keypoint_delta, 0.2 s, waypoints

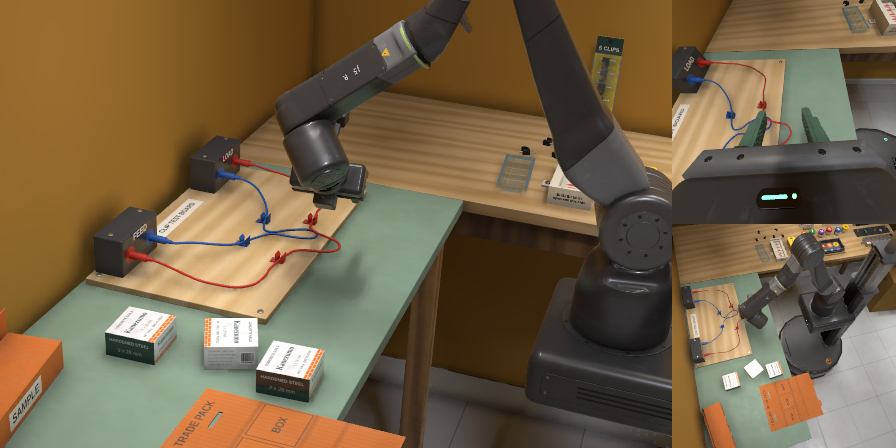R 38 748 1599, 16 61 77, 98 1 -21, 50. Base. Camera 1662, 2 45 89, 100 -5 0

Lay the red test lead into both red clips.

R536485453468494497471493521 B500500500
